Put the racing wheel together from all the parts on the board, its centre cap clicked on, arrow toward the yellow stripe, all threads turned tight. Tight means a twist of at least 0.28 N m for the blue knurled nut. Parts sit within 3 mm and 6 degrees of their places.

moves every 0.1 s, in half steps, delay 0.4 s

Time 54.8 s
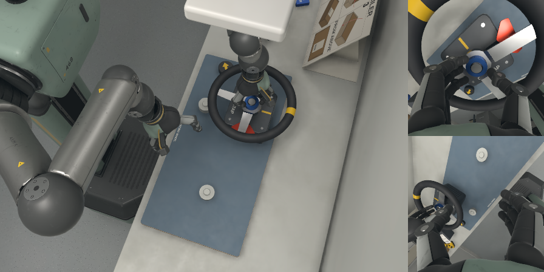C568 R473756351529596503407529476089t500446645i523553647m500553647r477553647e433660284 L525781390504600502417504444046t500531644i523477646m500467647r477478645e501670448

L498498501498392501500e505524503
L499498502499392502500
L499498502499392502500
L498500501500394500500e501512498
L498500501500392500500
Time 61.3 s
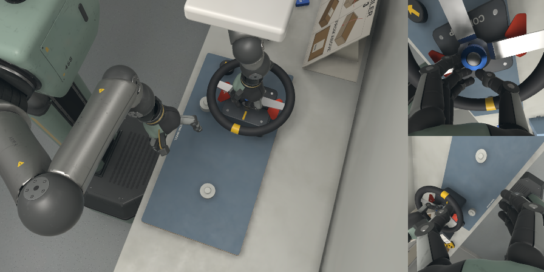C568 R473756351529596503407529476089t500446645i523553647m500553647r477553647e433661284 L521785389495600505569507428005t500508639i523468648m500485645r477492643e502675446

L507490502t500526504i500499498m500486501
L501488502m500483501r500485501
L497486503t500509501m500485500
L492486502i500504499m500492500r500496500
L492488502m500499500
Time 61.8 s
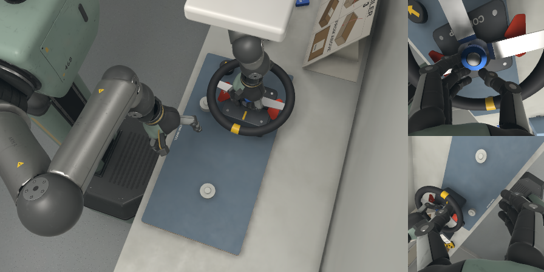C568 R473757351529596503407529476089t500446645i523553647m500553647r477553647e433661284 L521784389495600505569507427020t500518643i523466648m500480646r477481646e502674447

L497492503i500501500m500503500
L499496502m500503500
hold
hold
Lm500501500
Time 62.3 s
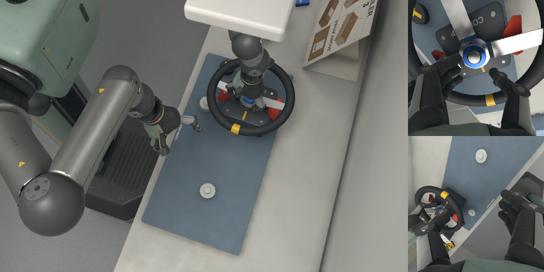C568 R473756351529596503407529476089t500446645i523553647m500553647r477553647e433660284 L521782389496600504568506427054t500535645i523467646m500463647r477467647e501672448

hold
L497498503
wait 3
R496494501t500504500i500498500m500498500r500498500 L499494502500486500500
R495488504499500498500t500506500i500496500m500496500r500496500 L499492504500468500500
R495486514500500494500i500496500r500496500 L502494508499444498500
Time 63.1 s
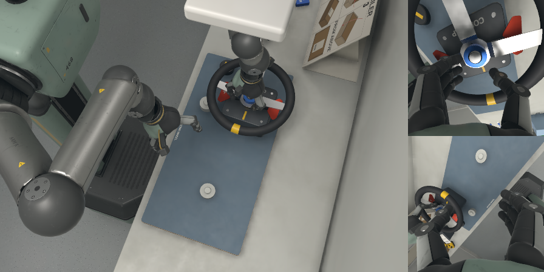C568 R473757351529596503407529476089t500446645i523553647m500553647r477553647e433660284 L521781390496600504568506427051t500535645i523467646m500466647r477467647e501672448

R499490527501500489500t500503500i500496500m500496500r500496500 L503496510501422498500
R504500536501500489500i500495500m500496500r500496500 L505498511502410499500
R507510542499500488500t500501500m500496500r500495500 L505498511502404499500e505522511
R512518542499500488500t500502500i500496500m500496500 L507498511502400499500e504520513
R511520540501500487500t500503500 L505498509502402499500e504524515
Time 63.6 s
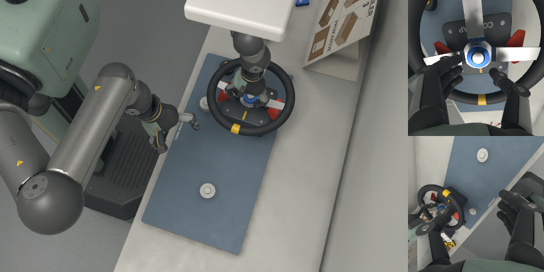C568 R472755353532595503408532476081t500450645i523550647m500549647r477549647e433659285 L521780391496600503587505451051t500535645i523467646m500466647r477467647e502673451

R509520539501500487500t500501500i500499500m500499500 L503500510502402501500e504526515
R511520539501500487500t500508500i500496500m500496500r500495500 L503498510501402502500e502518516
R511520539501500487500t500501500i500499500m500499500r500500499 L505498509500402500500e500504515
R511520539501500487500t500504500i500498500m500498500r500498500 L505498509500402500500e500508516
R511522539501500487500t500499500i500501500m500501500r500502500 L500498506498402501500e501516518
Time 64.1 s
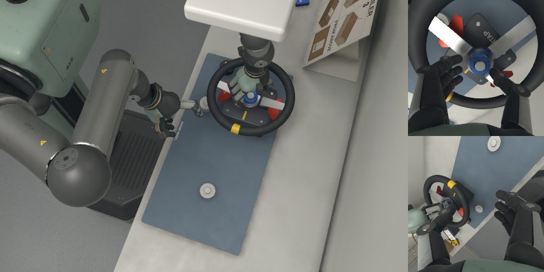C568 R476758364543590503412542476074t500452645i523544647m500544647r477544647e443660295 L523780393494600501592505539051t500535645i523467646m500466647r477467647e503679456

R511522539501500487500 L497500505498402501500e499502519
R512522536501500487500e525504560 L499498502498402501500
R512524534501500487500i500501500e521494567 L498496501499400502500
R513522534501500487500e519504563 L496498499499402502500
R513524534501500487500e521520552 L496498499498402501500e501504504
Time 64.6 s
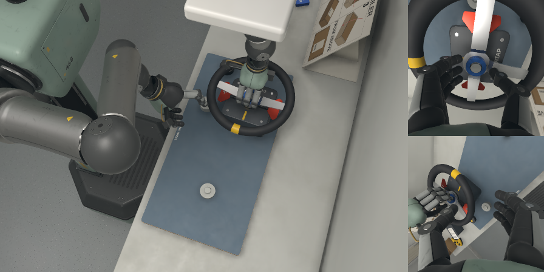C568 R480764374552585504418552476070t500456645i523543647m500543647r477543647e454663310 L524780395495600496525505597051t500535645i523467646m500466647r477467647e504683462

R518526526501500489500e519530538 L498500499500402500500e498496499
R517524516501500489500 L498502499500406500500
R512518507 L495508497498426501500
R507512502501500496500 L498508499498450501500
L498504499500476500500
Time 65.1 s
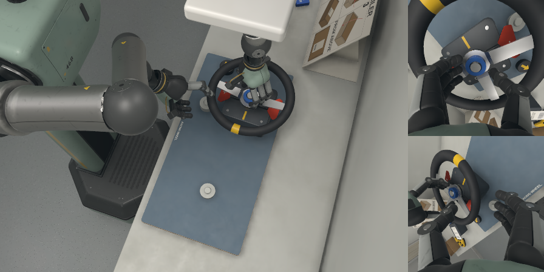C568 R484771384562579504424561477071t500455645i523544647m500543647r477543647e460665328 L525780395500600494437505578051t500535645i523467646m500466647r477467647e503684466

R498500499 L498500499500492500500
hold
hold
hold
hold
